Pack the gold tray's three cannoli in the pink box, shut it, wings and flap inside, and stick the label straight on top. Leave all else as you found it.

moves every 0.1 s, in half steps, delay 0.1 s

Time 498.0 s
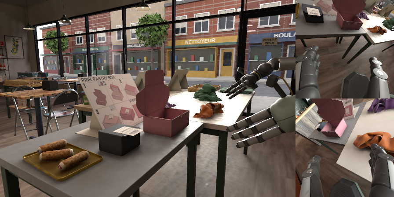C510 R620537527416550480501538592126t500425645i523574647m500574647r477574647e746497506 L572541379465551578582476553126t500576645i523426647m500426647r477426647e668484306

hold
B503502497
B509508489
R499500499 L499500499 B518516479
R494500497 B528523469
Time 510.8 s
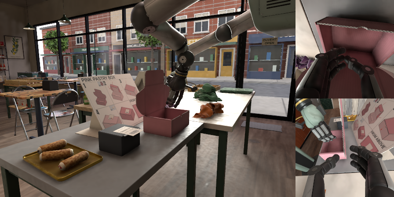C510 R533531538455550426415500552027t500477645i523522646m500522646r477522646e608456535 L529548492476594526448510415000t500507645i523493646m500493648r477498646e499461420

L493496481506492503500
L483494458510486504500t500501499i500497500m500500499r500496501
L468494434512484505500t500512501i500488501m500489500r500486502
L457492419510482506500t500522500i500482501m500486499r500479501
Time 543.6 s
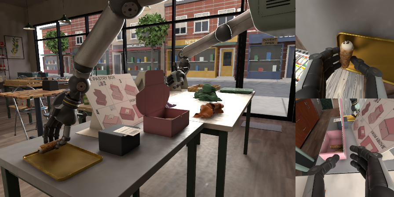C510 R533531537455550426415500552027t500477645i523522646m500522646r477522646e608456535 L412568422457590490575529440025t500524644i523481646m500481646r477485646e488455391

L549434509494526510500t500490497i500506498m500505499r500505499e485452427
L572438513492530512500t500489496i500507497r500505498e490458433
L590446519494530510500t500487495i500508497m500506498r500506497e495464445
L599458521494528510500t500486495i500509497m500507498r500507497e499474459
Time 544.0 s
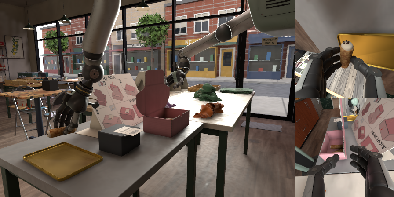C510 R533531537455550426415500552027t500477645i523522646m500522646r477522646e608456535 L424555424450586495560531426024t500523644i523482646m500481646r477486646e485445376

L602464521494526510500r500507498e500480473
L602468521493526507500m500507498r500504499
L605472521492526506500
L603476522491526508500
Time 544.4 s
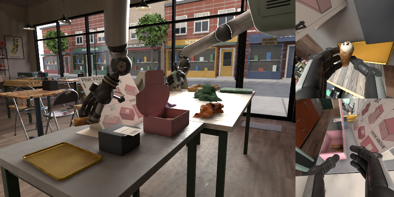C510 R533531537455550426415500552027t500477645i523522646m500522646r477522646e608456535 L446547429443582502541531414023t500522644i523482646m500482646r477488645e485439367

L603480522491526508500e496502526
L605484524490526505500e495504541
L605484529489526503500e493512556
L602486530489526503500e497516570
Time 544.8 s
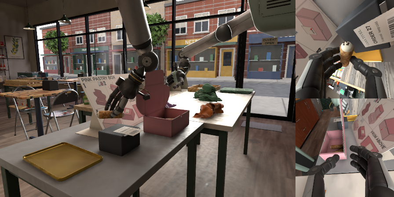C510 R533531537455550426415500552027t500477645i523522646m500522646r477522646e608456535 L468543435441580509522526406023t500522644i523482646m500482646r477488645e484439371

L603488535489528501500e502512591
L599492540487528499500e505508609
L597492544486530498500e514492628
L594494551484530497500e524470645
